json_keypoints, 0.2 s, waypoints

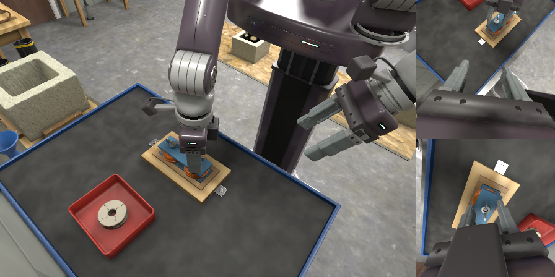R 517 15 67, -1 0 -100, 81 59 -1, 46. L 414 203 185, 36 -50 -79, -82 -57 -1, 66. Base. Camera 773 251 532, -51 -41 -75, -64 77 2
{"right": {"points": [517.6, 15.5, 187.0, 490.2, -4.3, 67.3, 543.3, 34.4, 66.7]}, "left": {"points": [370.6, 263.2, 279.2, 378.7, 178.3, 184.6, 448.7, 227.4, 185.1]}, "base": [0.0, 0.0, 0.000]}

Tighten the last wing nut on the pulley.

{"right": {"points": [517.3, 15.2, 187.8, 505.1, 8.6, 67.9, 527.5, 21.1, 67.7]}, "left": {"points": [370.4, 263.1, 279.3, 378.5, 178.2, 184.7, 448.5, 227.3, 185.2]}, "base": [-0.1, -0.2, 0.000]}
